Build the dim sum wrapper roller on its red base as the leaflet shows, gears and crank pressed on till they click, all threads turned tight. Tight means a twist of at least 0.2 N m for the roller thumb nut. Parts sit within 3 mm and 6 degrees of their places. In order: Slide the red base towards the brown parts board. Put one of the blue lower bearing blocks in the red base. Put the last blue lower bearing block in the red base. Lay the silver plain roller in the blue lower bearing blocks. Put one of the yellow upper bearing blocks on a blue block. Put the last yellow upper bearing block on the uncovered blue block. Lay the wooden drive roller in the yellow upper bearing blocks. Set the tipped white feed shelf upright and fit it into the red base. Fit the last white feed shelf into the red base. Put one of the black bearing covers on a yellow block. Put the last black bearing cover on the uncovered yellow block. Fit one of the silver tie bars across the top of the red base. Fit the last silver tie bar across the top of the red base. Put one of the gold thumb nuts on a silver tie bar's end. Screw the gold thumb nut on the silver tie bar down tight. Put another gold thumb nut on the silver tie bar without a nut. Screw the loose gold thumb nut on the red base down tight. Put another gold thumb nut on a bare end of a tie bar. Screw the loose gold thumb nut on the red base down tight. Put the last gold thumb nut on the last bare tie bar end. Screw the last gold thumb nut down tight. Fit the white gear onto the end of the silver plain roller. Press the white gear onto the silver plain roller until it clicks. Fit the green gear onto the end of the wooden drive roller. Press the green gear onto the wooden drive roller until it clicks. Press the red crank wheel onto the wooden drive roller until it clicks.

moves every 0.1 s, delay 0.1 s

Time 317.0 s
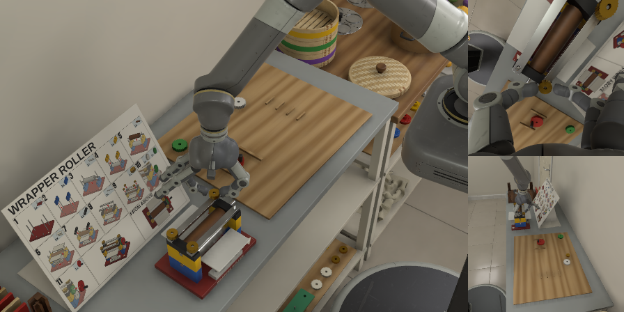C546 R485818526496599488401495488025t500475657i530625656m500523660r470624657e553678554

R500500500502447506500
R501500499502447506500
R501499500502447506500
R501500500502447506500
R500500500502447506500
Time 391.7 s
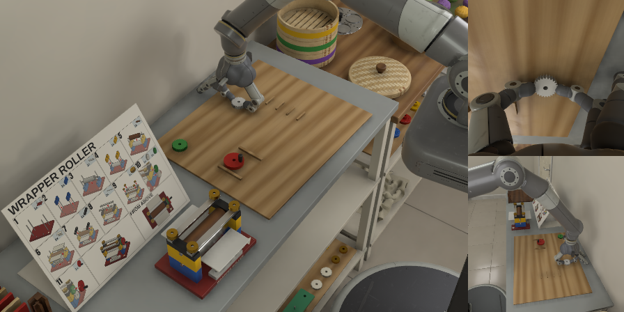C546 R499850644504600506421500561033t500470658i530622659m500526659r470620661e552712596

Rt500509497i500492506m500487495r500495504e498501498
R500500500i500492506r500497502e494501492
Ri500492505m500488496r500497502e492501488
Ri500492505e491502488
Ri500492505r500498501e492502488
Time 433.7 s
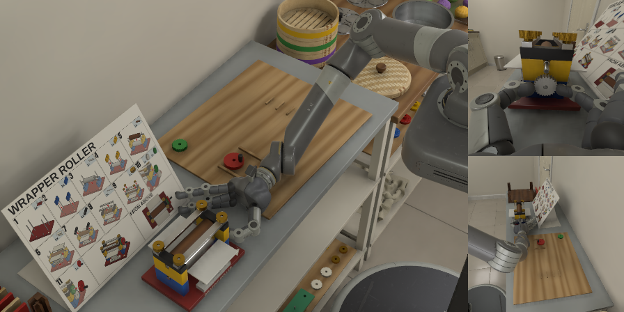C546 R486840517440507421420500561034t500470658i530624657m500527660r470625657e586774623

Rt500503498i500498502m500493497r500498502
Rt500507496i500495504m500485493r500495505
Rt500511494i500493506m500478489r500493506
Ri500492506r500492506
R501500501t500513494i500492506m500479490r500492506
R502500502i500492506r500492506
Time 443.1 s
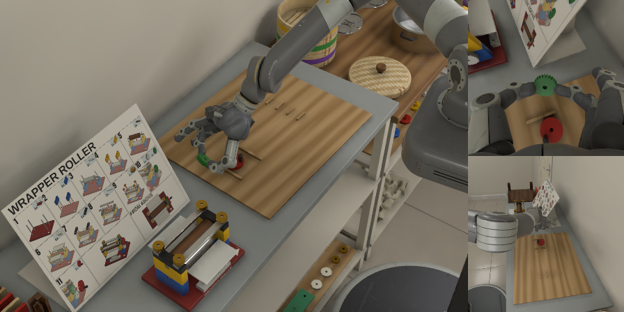C546 R479830564441572464448500585031t500470658i530594676m500524659r470596676e598739635

R515497474490491515500
R515497473489491514500
R515497474488491514500
R515497475488492514500
R515497475487491513500
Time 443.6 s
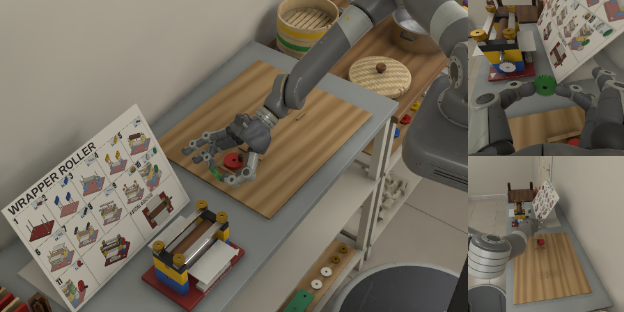C546 R487828549432545442434499575031t500470658i530594676m500524659r470596676e603744636

R515497474487491512500
R514497473487491512500
R513498475487491511500
R512499477488492509500
R508506484491494506500
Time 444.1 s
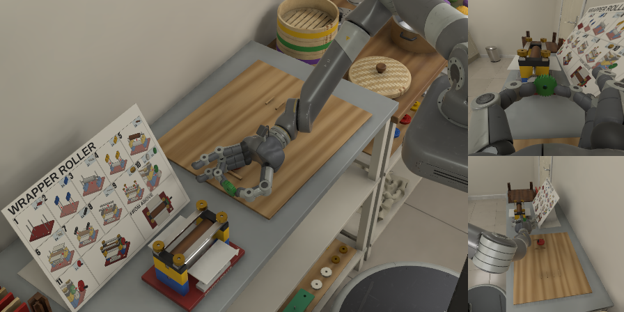C546 R495825535437515424423499564031t500470658i530594676m500524659r470596676e597752634

R505513491495497504500
R502512496
R501505499499500500500
R500501501
hold
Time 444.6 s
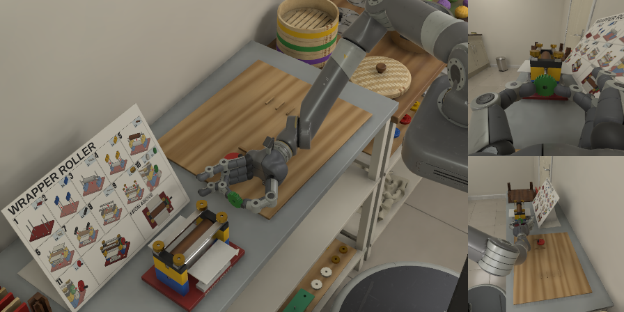C546 R497829531439506421420500561031t500470658i530594676m500524659r470596676e596758632

hold
hold
hold
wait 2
R495500493500498500500
R490500487500496500500
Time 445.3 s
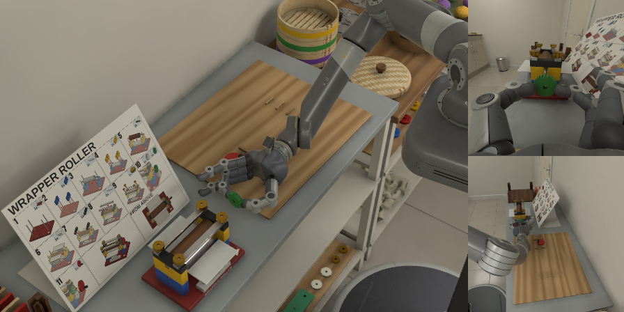C546 R497830531440506421420500561031t500470658i530594676m500524659r470596676e596758632

R487500484500495500500
R487500485500496500500
R491499488500498500500
R494499493
R496500495
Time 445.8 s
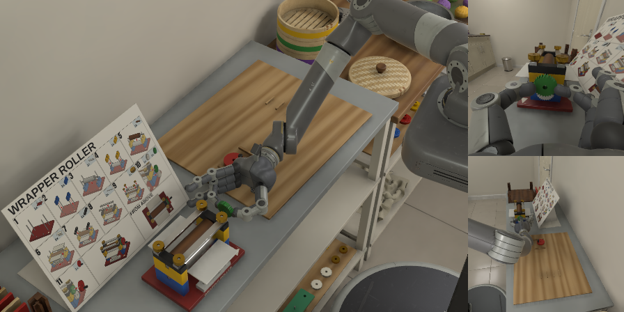C546 R491829523445506417417500555031t500470658i530594676m500524659r470596676e585758627

R497500495
R496500495
R496500494e492500496
R495500494e492499496
R494499493e493501496
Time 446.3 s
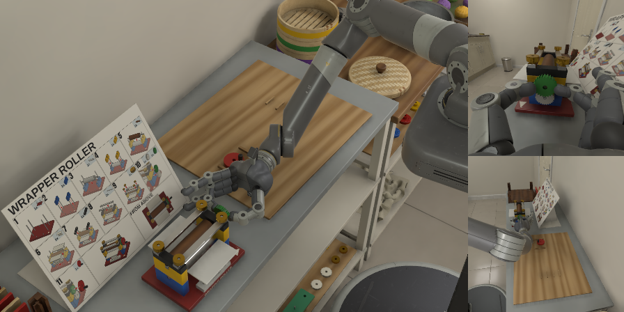C546 R488830520445506417417500555031t500470658i530594676m500524659r470596676e582759626

R495499493e496503497
R496500494e496503497
R497499496e497502498
Re499501499
hold
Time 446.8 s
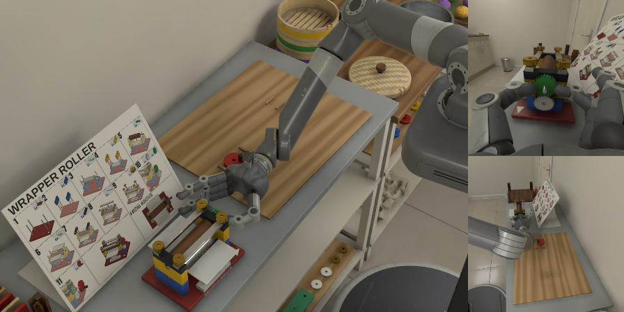C546 R486829518445506417417500555031t500470658i530594676m500524659r470596676e580760624

hold
hold
R499500498t500515493i500503499m500480491r500501499
R498500496t500521489m500471484
R497500495i500501500m500470484r500500499
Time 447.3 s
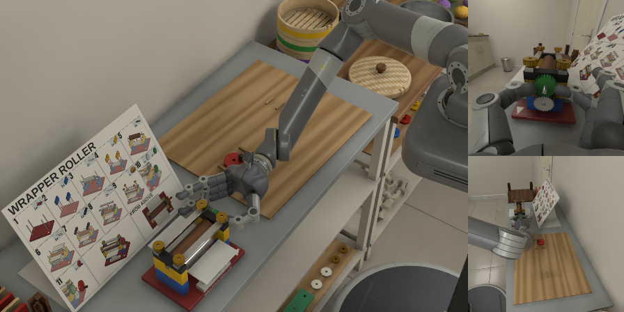C546 R486829517445506417417500555030t500471658i530596675m500524659r470596676e580760624

R496500495t500521489m500469483r500499500
R495500493500499500500i500498501
R494500492
R493500490t500520491m500468482
R492500489
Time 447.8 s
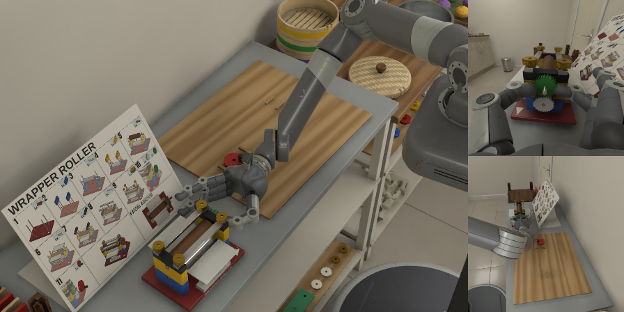C546 R486830517445506417416500555030t500471657i530596676m500525659r470595676e579761624

R492500489
hold
hold
hold
hold
R498499496t500519492m500471485r500499501
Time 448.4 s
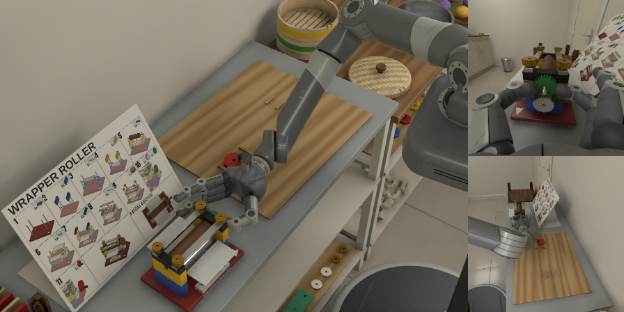C546 R485830516445506417416500555030t500471657i530595676m500525659r470595676e579761623

R501498499t500517493m500473487
R502499501t500516493m500475487
R502499502t500515494m500476488
R503499503
R503500503m500477489
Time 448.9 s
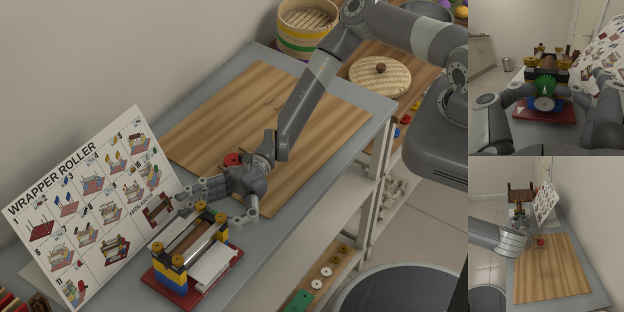C546 R486829517446506416416500555030t500472657i530595676m500524659r470595677e579760624

R502500503t500514493
Rm500478489
hold
hold
R501499499
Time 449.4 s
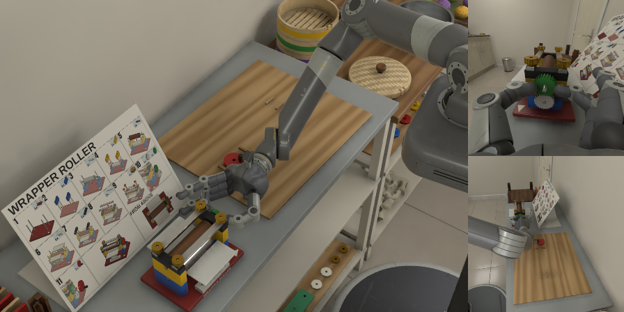C546 R487829518446506416416500555029t500472658i530595676m500524660r470595677e580760624

hold
R500500500
hold
Rt500510495m500484492
Rt500504499m500494498
Rt500499500m500501500
Rt500498500m500502500
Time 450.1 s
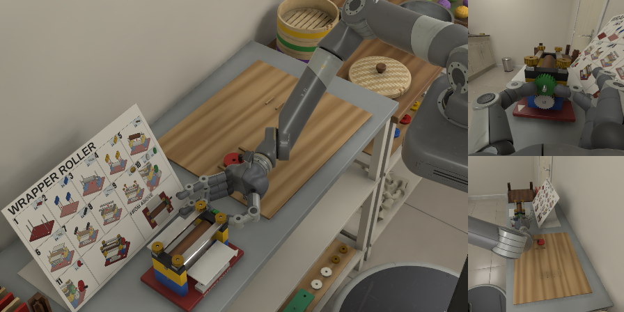C546 R487829518446506416416500555029t500471658i530595676m500524660r470595677e580760624

R501499500t500496500m500504500
R504499503t500495500m500504500
R506500508t500495500i500514493m500507500r500515492
R508500510i500517491m500505500r500522487
R508500510i500517490m500503500r500523486
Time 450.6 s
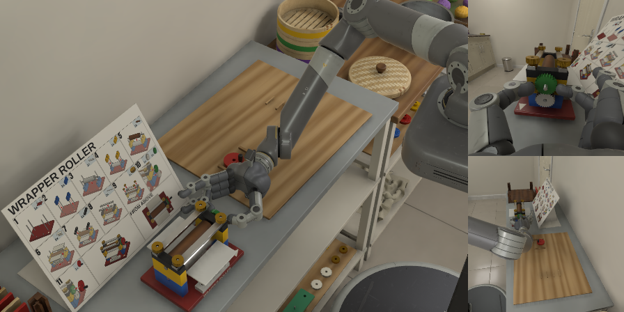C546 R488829519445506416416500555039t500467658i530597675m500529660r470597676e581759625

R507500510t500499500i500515489r500516489
R506500509i500513490r500510492
R504500505i500511492r500506495
hold
R500500500r500504496
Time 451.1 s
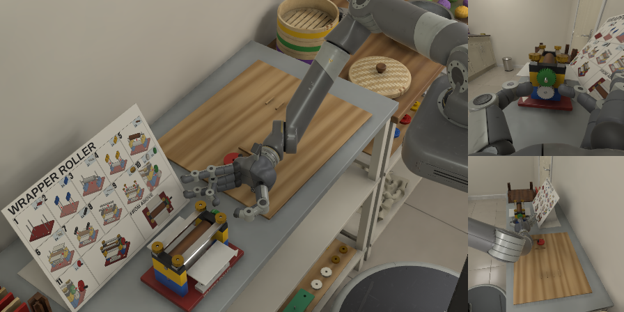C546 R492829524445506416416500555044t500465658i530624658m500532660r470622660e585757627

Rr500502498
Rt500506505i500501499m500492504
Rt500517505i500502498
Rt500517505m500492504
Rt500520501m500491503
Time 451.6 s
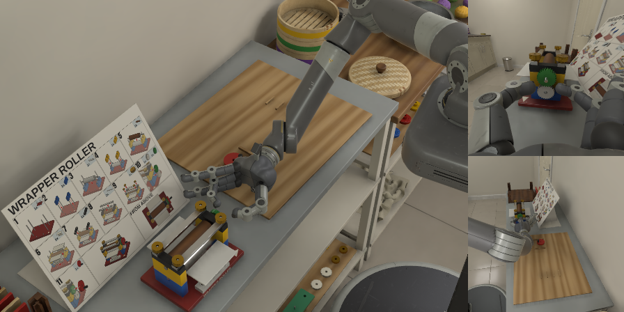C546 R492829524446506416416500555030t500473663i530623659m500526664r470622660e585757627

Rt500514501m500491503
Rm500491503
Rt500504501m500491502
Rt500501502m500491502
Rt500500502m500491502
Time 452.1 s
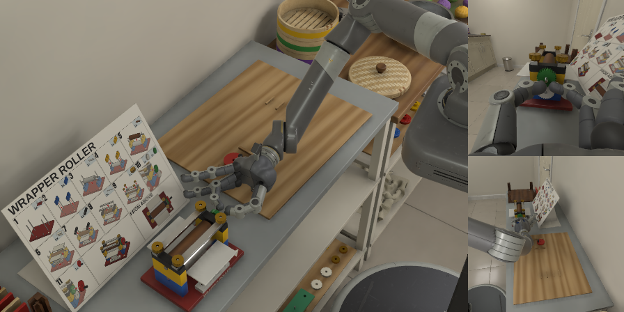C546 R491829524445506416416500555003t500489665i530623659m500515668r470622660e585757627

Rt500499503m500495503r500503497
Rm500499504
Rt500499502m500503504
Rt500499502m500505504
Rt500498503m500505504
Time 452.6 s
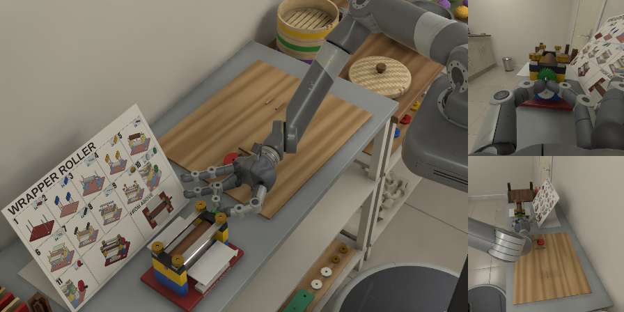C546 R491829524445506416416500555001t500487669i530623659m500511673r470621660e585757627

Rt500496504m500505504
Rt500494505
Rt500495504
hold
Rt500498501
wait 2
R498499497
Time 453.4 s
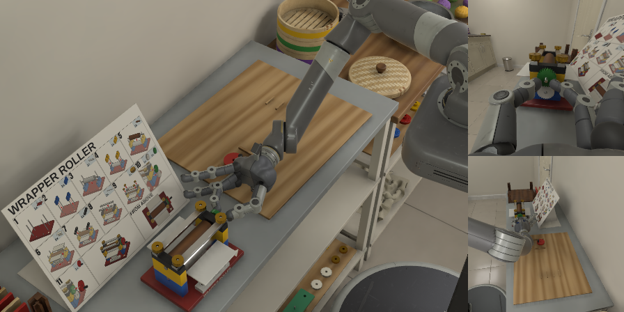C546 R492829524445506416416500555014t500479676i530623659m500517678r470621660e585757627

R497499495
R496500494
R496500495
R497500495
R496500494m500501501
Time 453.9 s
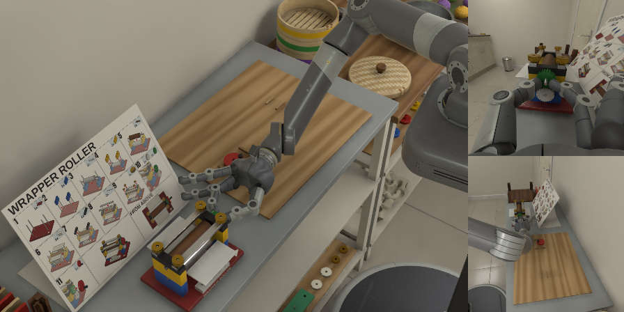C546 R490829522445506416416500555013t500479676i530623659m500515677r470621660e583758627

R495500492m500503502
R495500490m500505504
R495500489m500505504
R495500487
R495500486t500502501m500507505
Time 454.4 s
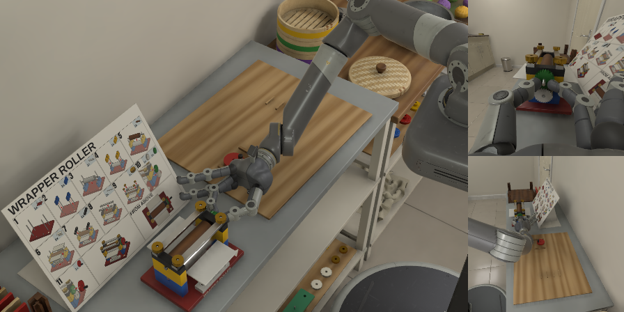C546 R489829522445506417417500556011t500478676i530623659m500512676r470621660e583759626

Rm500509505
R496500488t500503500m500511505
Rt500503500m500513505
hold
R497500492t500499499i500502498m500503502r500501499
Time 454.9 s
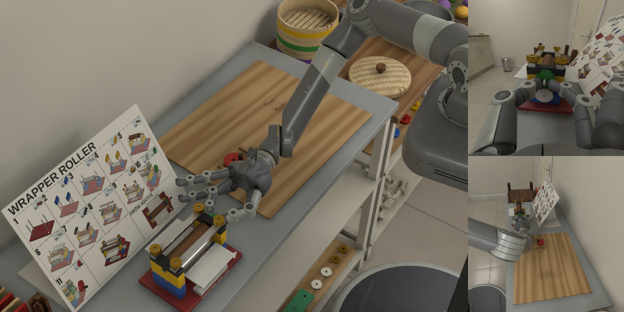C546 R488829521445506417417500555011t500481676i530623659m500514677r470621660e582759626

Rt500496499m500505503
Rt500494499m500506504
Rt500498500
R498500493
R497502492t500502500m500508504
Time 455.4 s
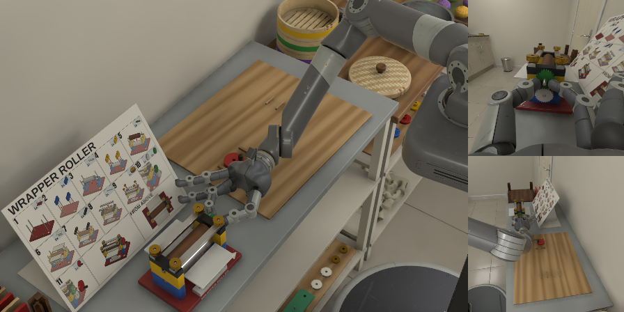C546 R488829520445506417417500555014t500477675i530622660m500514677r470620662e582759625

R496503491m500509504
R495504489t500501500m500511505
R495503488m500513505
R495504487
R494504486t500502501m500515505
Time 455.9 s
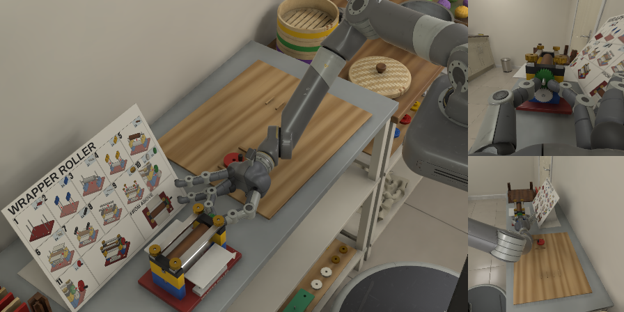C546 R488830520444505417417500556011t500479675i530622660m500513676r470619662e582761625

R494504486
hold
R495502487m500514505
R495502490t500499500m500512505
R496502491t500497500m500510505
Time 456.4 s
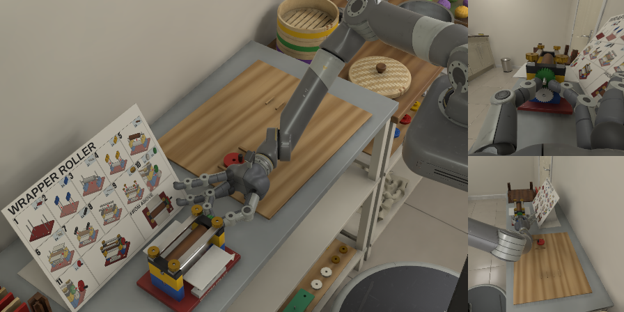C546 R487830519445505417417500555010t500481676i530622660m500515675r470619662e581761624

Rt500496500m500507505
Rt500494500m500504504
Rm500502504
R498502492
R500501494
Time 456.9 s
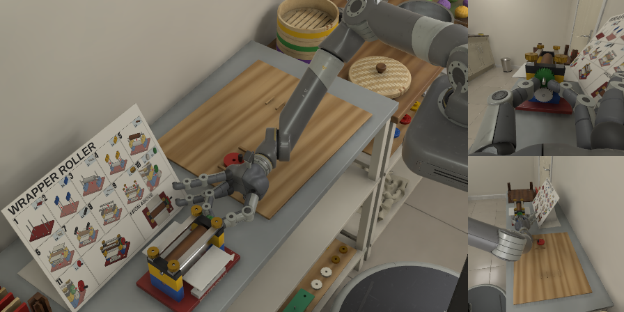C546 R486830519445505417417500555013t500476676i530622660m500513675r470619662e581761624

R502500496t500504500i500502498m500506505r500502499
R503500499t500504500m500508505
R504499501m500510505
R504498502m500511504
R503498503m500510502
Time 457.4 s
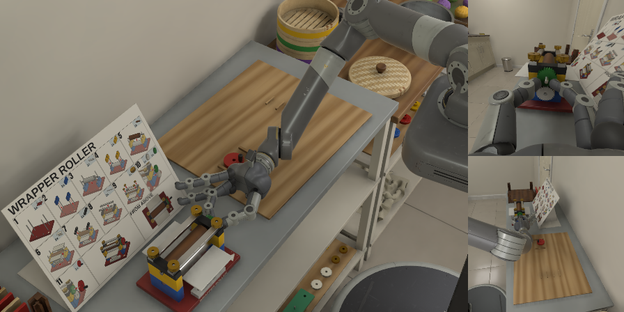C546 R488830519445506416416500555018t500479676i530621661m500520680r470621660e582760625

R502499504m500505500
Rm500496497
Rm500492497
hold
hold
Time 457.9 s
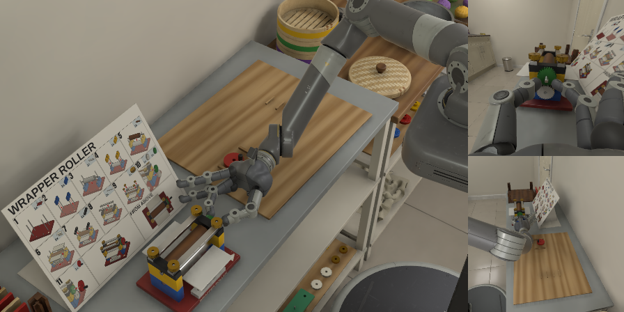C546 R489829521446506416416500555018t500479676i530621661m500520679r470621660e582759626

R499499498500501500500t500484497i500504496m500517496r500504497
R498499496500502500500t500483490m500516481
R497500495501503500500t500486483m500515482
R497501496501503500500t500493484
R497500496500502500500t500499496i500503497m500503502r500499501
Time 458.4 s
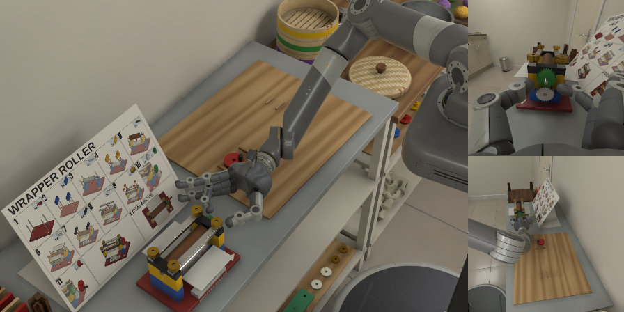C546 R488829519443507418418500557043t500466665i530620661m500532662r470625657e584761626

R497500496500502500500t500494502i500505496m500501499r500500499
R497500495500502499500t500496500m500500499
R497500495500502499500t500499498m500500499r500500499
R496500495500501500500t500506497i500501499m500491496r500499500
R496500495t500501497i500503497m500500499r500503497
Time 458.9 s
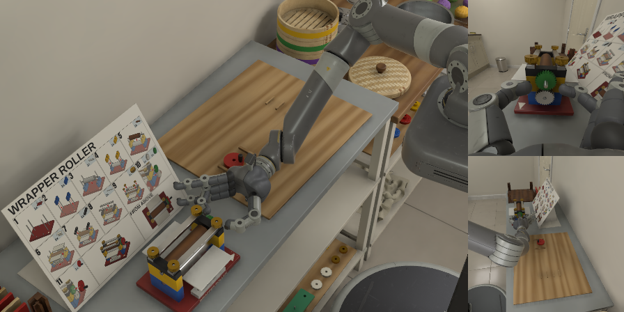C546 R486829517440507420420500560047t500463660i530623659m500534661r470620661e585764625

Rr500503497
Rm500505501r500507494
R500500500i500504496
hold
hold
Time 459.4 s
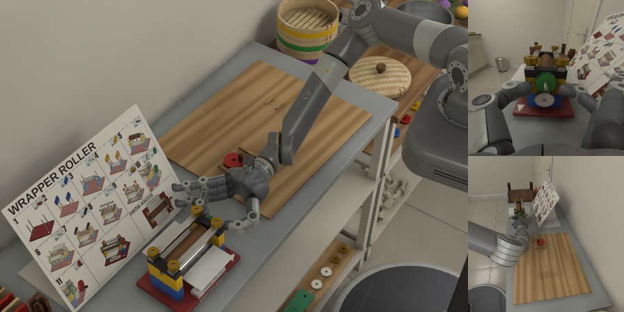C546 R485829515440507420420500560046t500464658i530622659m500533660r470622659e584765625

R499499498i500504496
R497499496i500503497
R496500495
R497501496
R499500497
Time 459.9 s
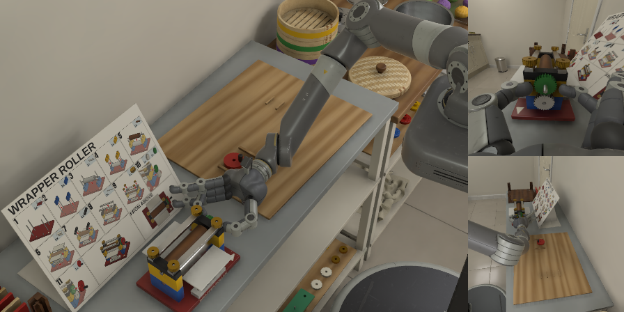C546 R484829514440507420420500560046t500464658i530621660m500534660r470624658e583766624

Ri500503497
hold
hold
Rt500504500i500504496m500495500
hold
Rm500495500
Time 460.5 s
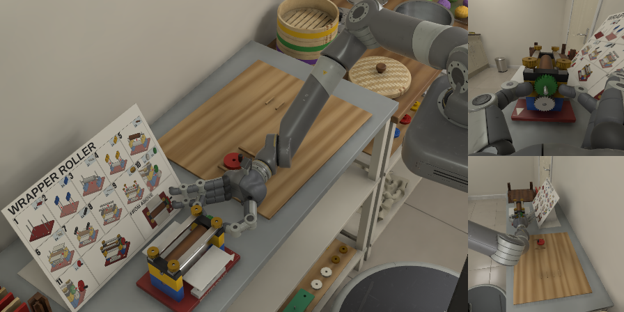C546 R484829513440507420420500560044t500465658i530620661m500532660r470624658e583767624

Rt500506500m500495500
Rm500495500
Rm500495500
Rt500499500m500499500
Rt500503498i500503497m500492496r500499501
R500500500t500508496i500499500m500485493r500496504
Rt500513494i500496503m500480489r500492507
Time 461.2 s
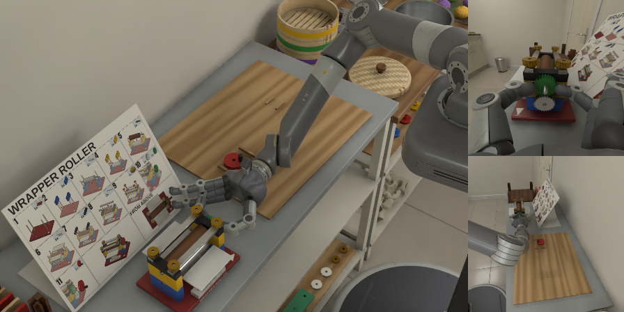C546 R484829513440507420420500560032t500470658i530619662m500525660r470623658e583766624

R501500501t500511495i500495504m500483492r500491507
R501500502t500510496i500497502m500485494r500492506
R502500503r500494504
R502500503r500493504
R502500503t500508497m500488495r500494504
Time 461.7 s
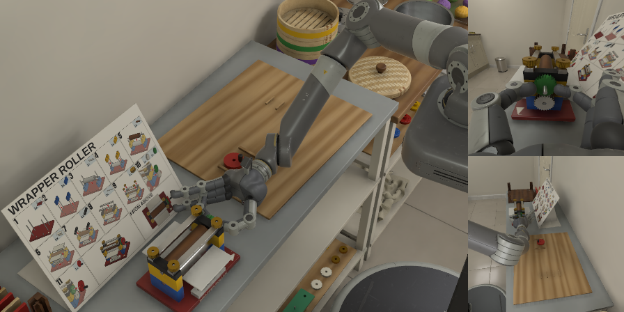C546 R484829514440507420420500560030t500471658i530609669m500524660r470613666e583766624

R502500503t500507497i500505496m500490495r500495503
R502500503i500506496m500489495r500496502
R502500502t500509496m500487494
hold
Rt500510496m500485494
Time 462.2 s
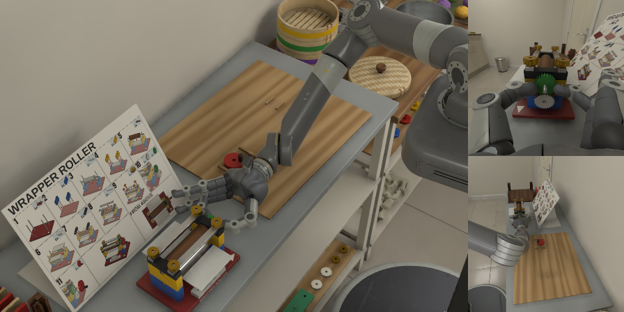C546 R485829515440507420420500560029t500471658i530610669m500524660r470605671e584766625

Rt500511495m500484493r500499501
hold
Rt500512494i500499501m500482491r500498501
Rt500506497i500499500m500491496r500499500
Rt500499500i500501500m500499500r500501499
Rt500498500i500501499m500501500
Rt500497500i500500501m500503500
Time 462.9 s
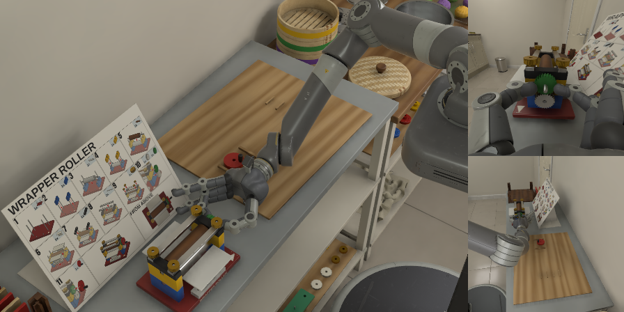C546 R485829515440507420420500560029t500472659i530611668m500524661r470603672e584766625

R502500503t500495500m500505500
R505500507t500492500i500505496m500510500r500509495
R508497511i500507494m500508499r500514491
R510493513t500496499i500510492r500516489
R508490510i500510492r500512491
